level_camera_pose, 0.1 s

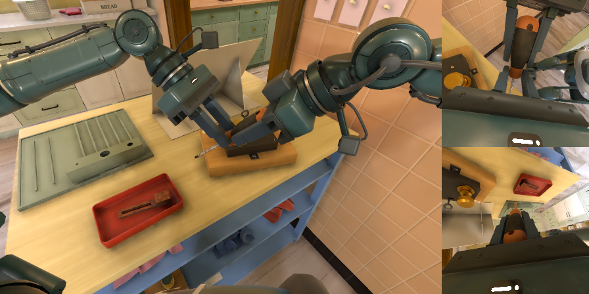R 40 226 290, -65 71 27, -40 -1 -92, 33. L 11 241 302, 65 71 -28, -40 1 -92, 27. Base. Head 19 42. Camera 468, 0 67 74, 100 0 0
R510556322435571527460499408033 L503560326565571472460501408027 B500500500 E500500

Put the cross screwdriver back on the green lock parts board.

R510556323435571527460499408000 L503560325565571472460501408000 E499500
